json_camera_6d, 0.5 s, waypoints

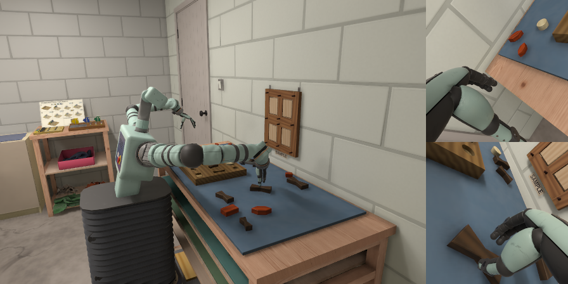R 219 183 1240, 3 96 27, 36 -26 89, 34, tips 13 16 105, 17 62 106, 4 62 105. L -187 -109 2009, 3 97 26, -99 7 -14, 81, tips 13 10 103, 18 -89 104, 3 -90 105. Base. Camera 568, -3 -96 -27
{"right": {"position": [0.219, 0.183, 1.240], "rotation": [-0.932, -0.075, 0.354, 0.361, -0.263, 0.895], "gripper": 0.034, "thumb": [0.013, 0.016, 0.105], "index": [0.017, 0.062, 0.106], "middle": [0.004, 0.062, 0.105]}, "left": {"position": [-0.187, -0.109, 2.009], "rotation": [0.157, 0.251, -0.955, -0.987, 0.068, -0.144], "gripper": 0.081, "thumb": [0.013, 0.010, 0.103], "index": [0.018, -0.089, 0.104], "middle": [0.003, -0.090, 0.105]}, "base": [0.000, 0.000, 0.000]}

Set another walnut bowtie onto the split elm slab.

{"right": {"position": [0.220, 0.199, 1.245], "rotation": [-0.935, -0.065, 0.348, 0.353, -0.264, 0.898], "gripper": 0.026, "thumb": [0.013, 0.021, 0.104], "index": [0.018, 0.059, 0.105], "middle": [0.004, 0.060, 0.105]}, "left": {"position": [-0.187, -0.109, 2.009], "rotation": [0.157, 0.250, -0.955, -0.987, 0.068, -0.144], "gripper": 0.081, "thumb": [0.013, 0.010, 0.103], "index": [0.018, -0.089, 0.104], "middle": [0.003, -0.090, 0.105]}, "base": [0.000, 0.000, 0.000]}
